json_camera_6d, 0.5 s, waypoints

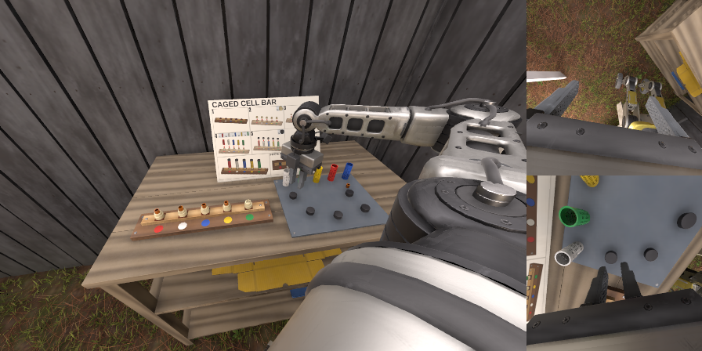R 106 21 556, -1 78 62, 67 46 -58, 22. L -446 155 -4, 0 78 62, 72 -43 54, 110. Base. Head -44 38. Camera 438, 0 -78 -62
{"right": {"position": [0.106, 0.021, 0.556], "rotation": [0.742, -0.413, 0.528, 0.670, 0.464, -0.579], "gripper": 0.022}, "left": {"position": [-0.446, 0.155, -0.004], "rotation": [-0.693, -0.447, 0.565, 0.721, -0.431, 0.543], "gripper": 0.110}, "base": [0.000, 0.000, 0.000], "head": [-0.766, 0.669]}

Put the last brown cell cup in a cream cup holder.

{"right": {"position": [0.300, 0.007, 0.617], "rotation": [0.742, -0.417, 0.525, 0.670, 0.461, -0.582], "gripper": 0.022}, "left": {"position": [-0.447, 0.155, -0.004], "rotation": [-0.693, -0.447, 0.565, 0.721, -0.430, 0.544], "gripper": 0.110}, "base": [0.000, 0.000, 0.000], "head": [-0.764, 0.669]}
